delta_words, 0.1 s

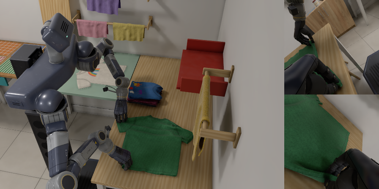R -97 1166 824, 2 100 0, 99 -2 -12, 7, tips 15 35 125, 21 56 126, 4 57 125, -13 56 122, -28 60 109. L -145 1157 1128, -1 100 -8, 9 8 99, 0, tips 14 -39 125, 22 -48 125, 6 -49 125, -13 -47 122, -28 -49 109. Base. Camera 1982, 0 64 77, 100 0 0

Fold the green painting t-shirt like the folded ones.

R right 3 down 1 near 1 tipaway 0 close 7t500505500i500494500m500496500r500494500l500495500 L right 0t505465482i497519491m499509495r500500500l500500500
